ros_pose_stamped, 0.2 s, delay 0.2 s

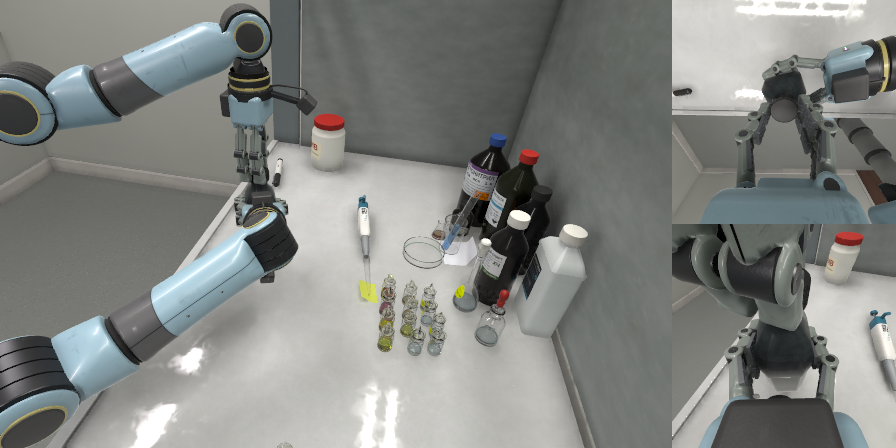R 660 66 130, 36 87 -35, 93 -37 2, 52. L 652 53 212, 1 -2 -100, -72 -70 0, 34. Camera 382 -545 579, 49 64 -59, 82 -57 6
right_pose: {position: {x: 0.6605, y: 0.0661, z: 0.1297}, orientation: {x: -0.679, y: -0.464, z: -0.476, w: 0.312}}
right_gripper: {position: 0.0520}
left_pose: {position: {x: 0.6520, y: 0.0528, z: 0.2118}, orientation: {x: 0.921, y: -0.390, z: 0.010, w: 0.006}}
left_gripper: {position: 0.0344}

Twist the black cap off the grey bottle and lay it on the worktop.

right_pose: {position: {x: 0.6588, y: 0.0667, z: 0.1295}, orientation: {x: -0.676, y: -0.467, z: -0.479, w: 0.308}}
right_gripper: {position: 0.0461}
left_pose: {position: {x: 0.6527, y: 0.0519, z: 0.2152}, orientation: {x: 0.971, y: -0.240, z: 0.010, w: 0.009}}
left_gripper: {position: 0.0246}
